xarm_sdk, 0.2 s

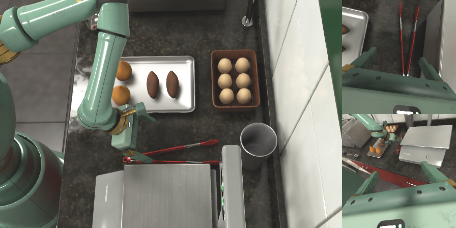R 388 -62 283, 18 85 -50, 97 -24 -6, 110. L 455 372 74, 43 38 -82, 68 -74 1, 110. Camera 868 121 1234, -33 27 -90, 70 71 -4
right.set_servo_cartesian([387.5, -61.7, 283.1, -173.4, -60.0, 70.1])
right.set_gripper_position(850)
left.set_servo_cartesian([455.3, 372.0, 73.9, 179.3, -35.0, 43.0])
left.set_gripper_position(850)

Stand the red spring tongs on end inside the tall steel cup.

right.set_servo_cartesian([387.5, -61.5, 283.0, -173.4, -60.0, 70.1])
left.set_servo_cartesian([460.1, 375.4, 46.5, 179.7, -34.4, 42.7])
